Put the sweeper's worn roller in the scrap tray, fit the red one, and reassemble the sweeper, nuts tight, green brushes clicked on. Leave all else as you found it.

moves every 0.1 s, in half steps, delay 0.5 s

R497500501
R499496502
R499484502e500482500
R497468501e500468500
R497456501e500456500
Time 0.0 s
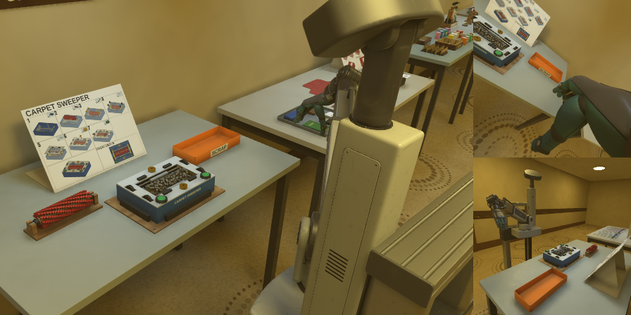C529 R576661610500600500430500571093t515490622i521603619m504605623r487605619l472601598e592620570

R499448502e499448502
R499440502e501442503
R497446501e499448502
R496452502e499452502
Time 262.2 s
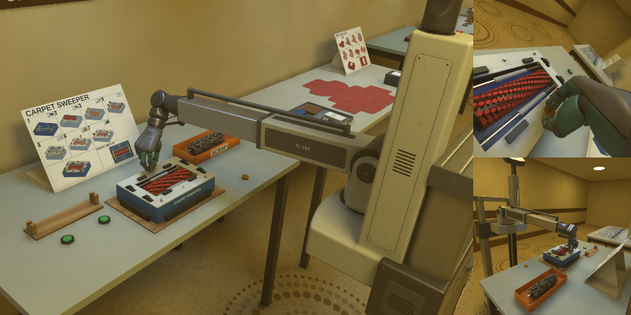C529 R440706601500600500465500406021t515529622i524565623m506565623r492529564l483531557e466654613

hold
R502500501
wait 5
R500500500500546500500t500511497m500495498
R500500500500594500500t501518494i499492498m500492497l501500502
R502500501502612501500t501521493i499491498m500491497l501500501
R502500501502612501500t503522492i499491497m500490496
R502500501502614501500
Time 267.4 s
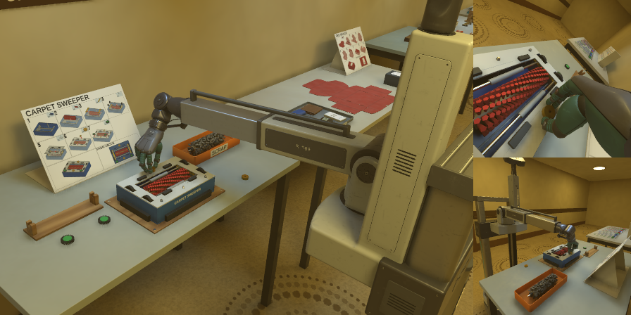C529 R440707601499600500465500407023t515527623i524565623m506566623r492531578l481532570e467655613

R500500500500602500500t502522492i498487497m500490496r500499496l502500496
R500500500500612500500r500499496l501500496
R502500501500612500500r500499496l501499496
R502500501502612501500i498489497r500499496l500499496
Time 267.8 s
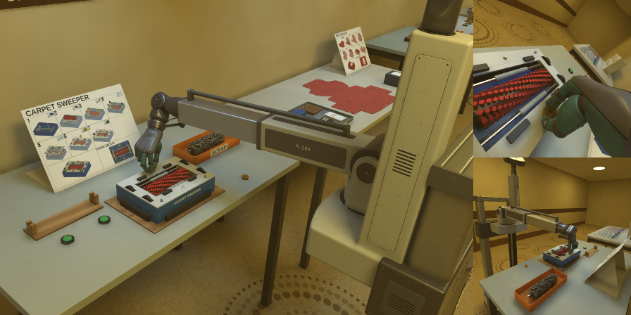C529 R440708601500600500463500407020t515529622i524564623m506565623r492531575l482531568e468655612

R502500501502610501500r500499496
R502498501502608501500t504522492r500499496
R499500502503606500500t504521492i497488497r500500496l501501499
R499500502503606500500
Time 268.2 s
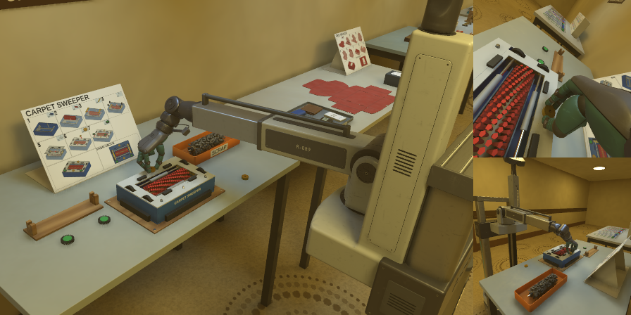C529 R440708601501600500409501458019t514529622i524562623m506564622r492529571l483531562e485655599

R502498501503608500500i497487497r500500497l500501499
R500500503501610498500
R500498503501612498500
R500498503503614497500t504521492r499501498
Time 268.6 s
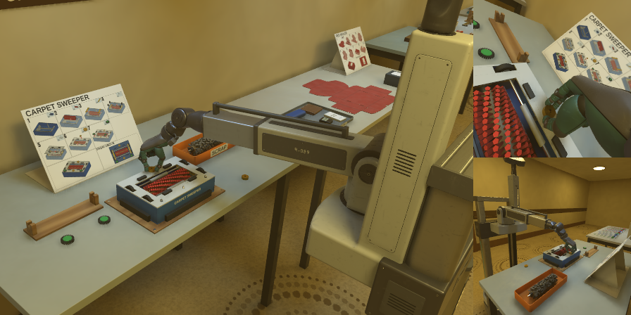C529 R440708601501600499407501537019t514530622i525563623m506565623r492528567l483530559e488654580

R500498503503614497500
R502498501500612497500
R502498501500614497500t502512496i499493498m500495498r500500499
R502498501498612496500t500501500i500499500m500499500r500499500
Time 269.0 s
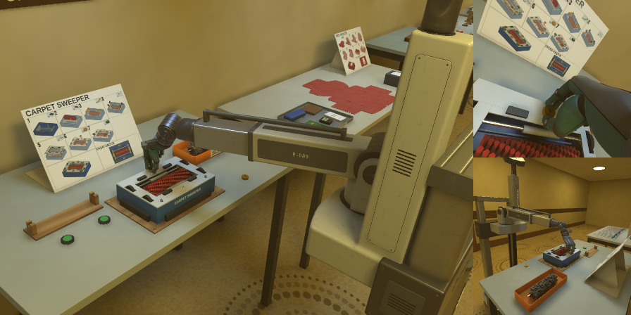C529 R440708601499600498461501592019t514530622i524563623m506565623r492528565l483531557e475654566

R500498500498592496500t499500500i500501500m500501500
R500496500498550496500t500500499m500501500
R502496501500494497500t500500499i499501500m500501500
R502496501498436499500t500499500
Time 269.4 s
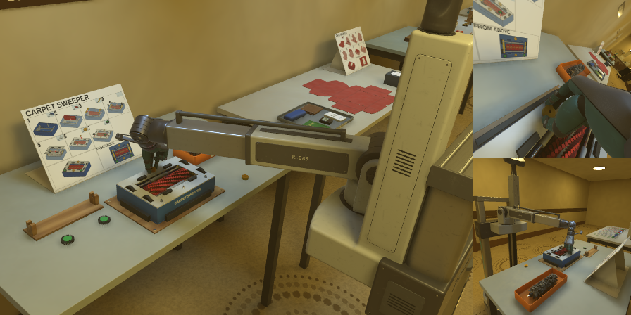C529 R440708601498600499543501590019t515529622i524563623m506565622r492529564l483531557e453655567

R502494501498402499500t500495500i499504500m500504499
R502496501500388500500i500508499m500507499r500501505l500500506
R502498501502386501500t501497500m500505500l500500505
R502500501502384501500i500503499m500501500r499503507l500501509
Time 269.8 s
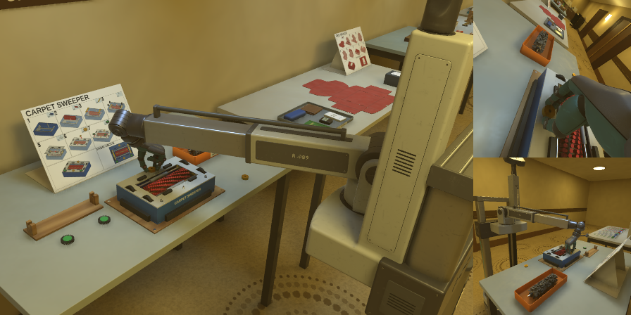C529 R440707601499600500582501558023t514528622i525565623m506567623r492528565l483531557e444655572

R502500501502386501500m500499501r499502507l500501505
R502500501502386501500r499502506
R502498501502386501500i500499500r500501503l500501502
R500498503500390503500r500500502l500501505
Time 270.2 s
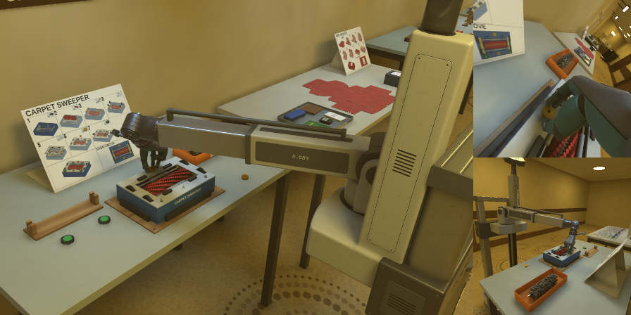C529 R440707601500600499515501599034t514523622i524572623m506573622r492529569l482531561e463654565

R502498504500392503500
R502500504499392502500r500500501l500501502
R502500504499392502500l500500502
R499498504499388502500
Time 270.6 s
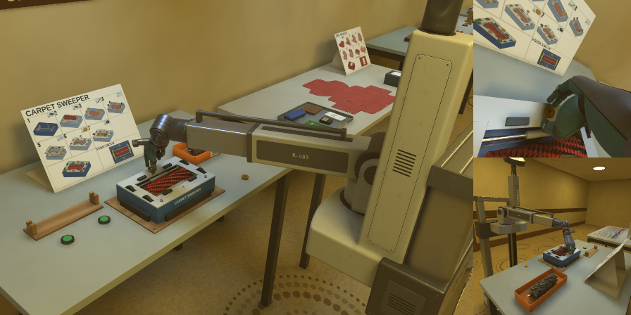C529 R440707601501600499445501583034t515523622i524572623m506572623r491531576l482532566e483654571

R499498504499388502500l500500501
R499502504499386502500
R500504503499384502500t500502500m500497499
R499502502497384500500t500506500i500497500m500494499
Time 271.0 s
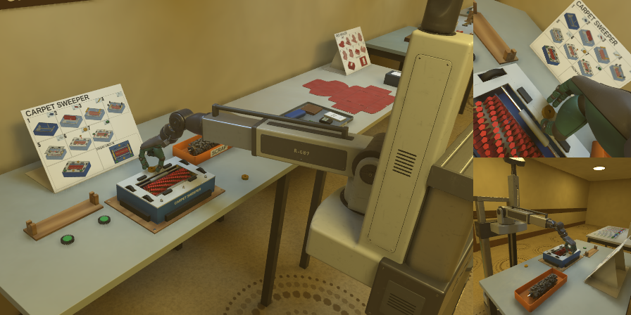C529 R441707601502600500402501519033t515523622i524572623m506572623r491531578l482532569e489654588

R500502503497400500500t500505500i500493500m500495500
R499502504498442499500t500504500i500491500m500496500
Rt500499500i500498500m500496500
Rt500501500i500501500m500499500
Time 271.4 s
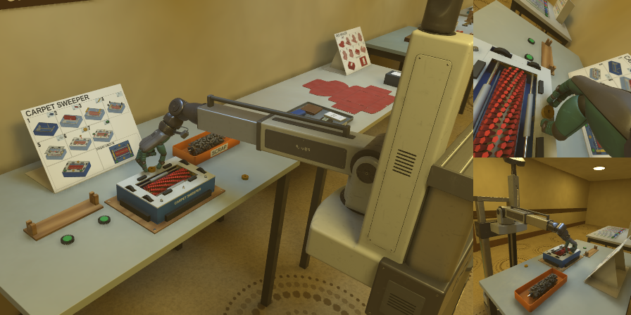C529 R441707601500600501420501440033t515523622i524572623m506572623r491531578l482532570e478654606

Rt500510497i499498499m500497499r500499498l501500499
Rt501516495i499494499m500494498r500499496l501499496
Rt501511497i499496499m500496498l502499496
Rt501509497m500495498r500499496l502499496
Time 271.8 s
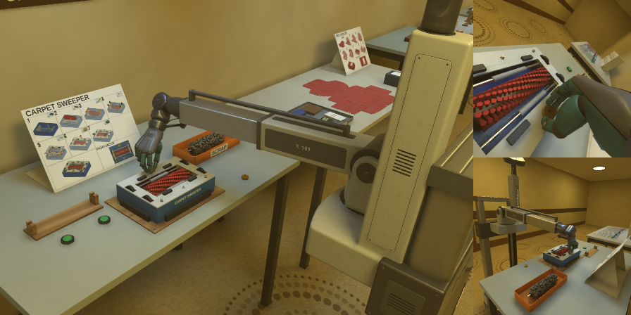C529 R440708601500600501465500406023t515527622i524565623m506566623r491531578l482532570e466655613

R500500500t501511497i499495499m500494498r500499496l502500496
Rt501513496i499494499r500499496l501499496
Rr500499496l501499496
Rt501514496m499494498r500499496l500499496
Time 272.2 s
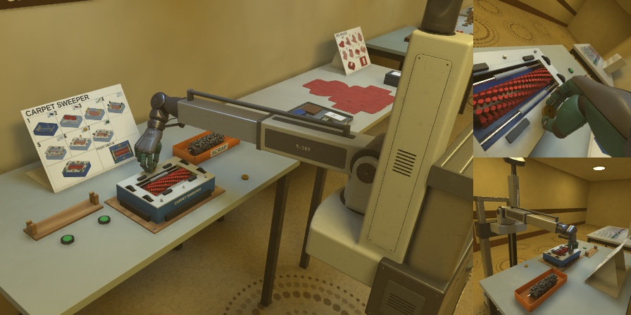C529 R440708601500600500465500406021t515529622i524565623m506565623r491531576l482532568e466655613

Rr500499496
R500500500500532500500r500499496
R500500500500578500500i500494499r500500496l500501499
R500500500500606500500t502517494i499493498m500493497r500500496
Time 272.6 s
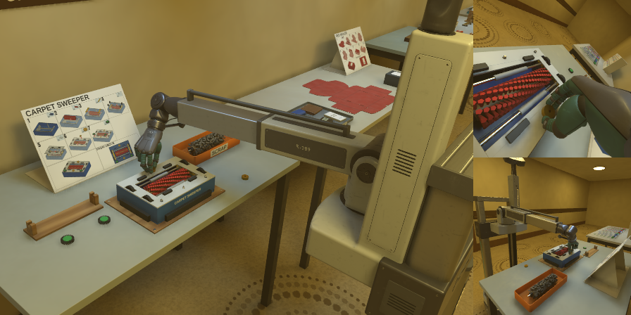C529 R440708601500600500465500406021t515529622i523565623m507564622r492529572l484530562e466655613

R502500501499612502500t502519493i499492498m500492497l500501499
R502500501500614503500t503521493m500491497r500500497
R500500500502612501500i499492498r500500497
R500500500502610501500t503520493m500491496
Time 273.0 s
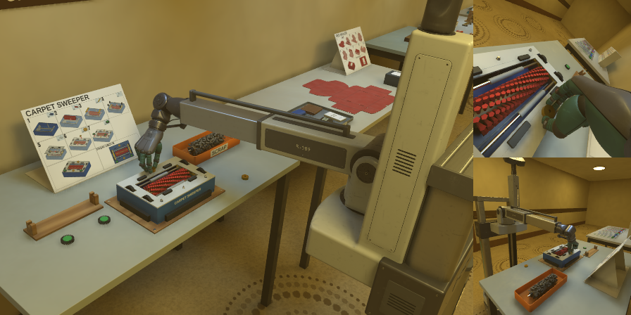C529 R440708601501600500441501419020t515528622i523564623m506564622r492528568l483530558e473655610

R500500500502610501500
R500500500503608500500
R498500499503608500500
R497500500503610500500
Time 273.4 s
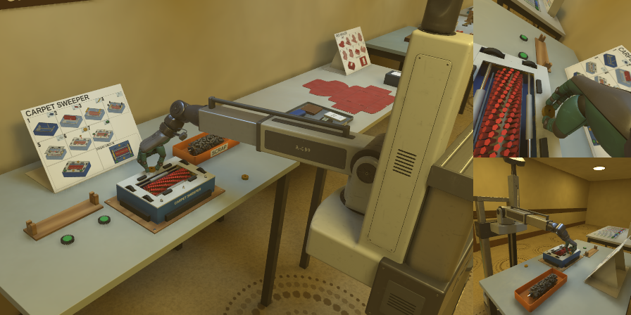C529 R440708601501600499400501499020t514529622i524564622m506564623r492528565l483531557e487655594

R499500502503610500500
R499498502503612500500t505519493i498491498m499489496
R499498502501612498500
R499500502501614498500
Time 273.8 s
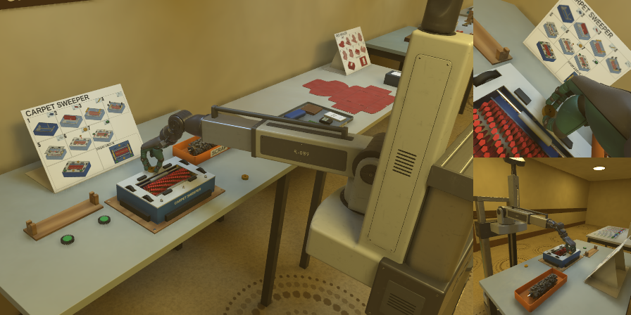C529 R441708601501600499423501564020t514530622i524565623m506565622r492528565l483531556e486654575

R499500502501614498500
R500498503500614497500t501509497i499495499m500495498r500500499
R499500504498614499500t499500500i500499500m500501500r500500501
R499498502500588497500t499500500i500501500r499500500
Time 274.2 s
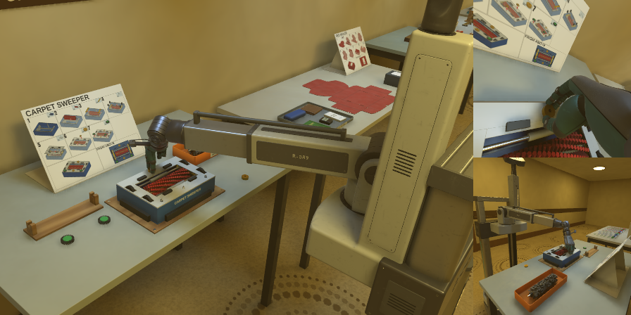C529 R441708601500600499494501600020t515530622i524565623m506565622r492528565l483531556e469655565

R499496502500544497500t500499500m500501500r500500499
R500496503498488499500i500501500r500500499
R503496503498432499500t501499500m500500499
R502496501498398499500t500496500i500504500m500504500
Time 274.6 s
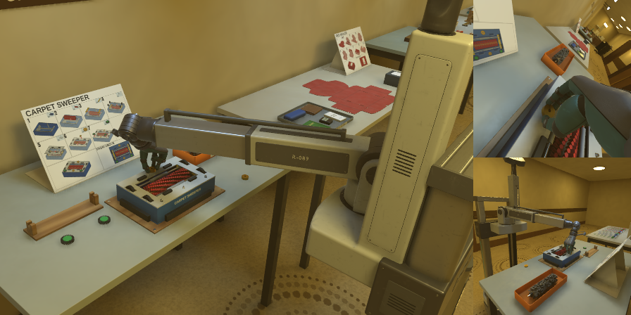C529 R440708601499600500570501571021t515529622i523566623m506565623r492528565l483531556e448655569

R502496501500388500500i500503500m500504500
R502498501502386501500t500497500r500500501l500500501
R502500501502388501500r500501506l500500506
R502500501502388501500i500501500l500500505
